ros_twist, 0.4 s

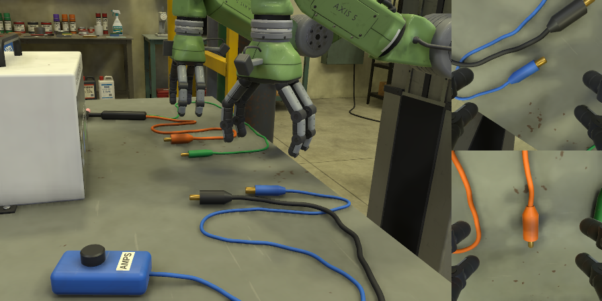R 431 -154 90, 5 0 -100, 0 100 0, 97, tips 18 -58 147, 18 56 147, -18 56 147, -18 -56 147. L 364 167 102, -1 -1 -100, 65 -76 0, 97, tips 18 58 147, 18 -56 147, -18 -56 147, -18 56 147. Base. Camera 607 765 293, -27 -91 -31, -96 28 3

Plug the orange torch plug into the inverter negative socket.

right_twist: {linear: {x: -0.032, y: 0.002, z: -0.006}, angular: {x: 0.00, y: -0.03, z: 0.00}}
right_gripper: {position: 0.072}
right_thumb: {thumb_x: 0.000, thumb_y: 0.023, thumb_z: 0.000}
right_index: {index_x: 0.000, index_y: -0.031, index_z: 0.000}
right_middle: {middle_x: 0.000, middle_y: -0.031, middle_z: 0.000}
right_ring: {ring_x: 0.000, ring_y: 0.031, ring_z: 0.000}
left_twist: {linear: {x: 0.050, y: 0.008, z: -0.016}, angular: {x: -0.03, y: 0.02, z: 1.70}}
left_gripper: {position: 0.072}
left_thumb: {thumb_x: 0.000, thumb_y: -0.023, thumb_z: 0.000}
left_index: {index_x: 0.000, index_y: 0.032, index_z: 0.000}
left_middle: {middle_x: 0.000, middle_y: 0.032, middle_z: 0.000}
left_ring: {ring_x: 0.000, ring_y: -0.032, ring_z: 0.000}
cmd_vel: {linear: {x: 0.000, y: 0.000}, angular: {z: 0.000}}
